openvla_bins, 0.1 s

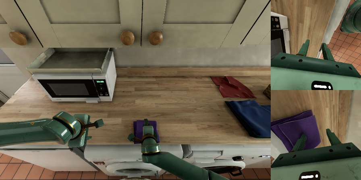R 61 214 651, -1 -17 99, -1 -99 -17, 69. L -209 187 512, 0 38 92, 1 92 -38, 43. Base. Head 0 46. Camera 1584, 0 -70 -72

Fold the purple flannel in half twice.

128 132 124 128 128 128 161 128 128 128 128 128 128 101 128 128 128 128 128
